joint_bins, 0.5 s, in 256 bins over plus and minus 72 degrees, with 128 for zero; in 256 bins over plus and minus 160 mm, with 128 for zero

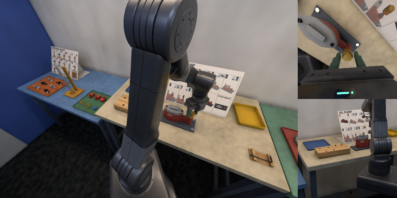R joints 54 24 100 0 57 119, 245 -363 964, 0 0 -100, 13 -99 0, 43. Torso joints 432. Camera -90 -22 1477, 70 -18 -69, -25 -97 0

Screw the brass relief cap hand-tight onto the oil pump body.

128 128 128 128 128 25 99 128
